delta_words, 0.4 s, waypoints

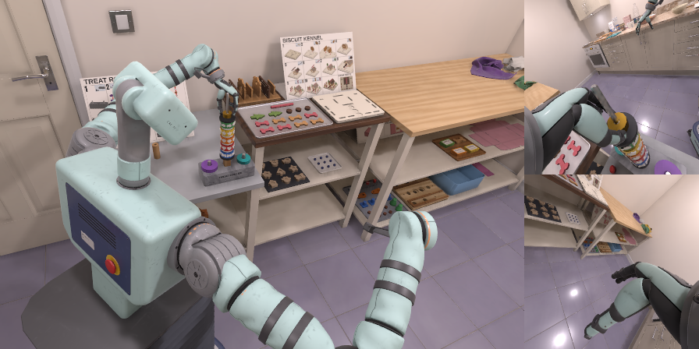R 381 675 517, 0 100 0, 63 0 78, 81, tips 13 -10 103, 18 89 104, 3 90 105. L -74 648 1076, -4 93 -37, -99 3 17, 19, tips 12 -18 104, 13 -60 106, 6 -37 54. Base. Camera 942, 5 65 75, 100 -8 0

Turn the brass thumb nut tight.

R left 1 up 1 tipaway 0t500500500i500500500 L left 3 ccw 40 open 8t501506500i500492499m500500502 B500500500
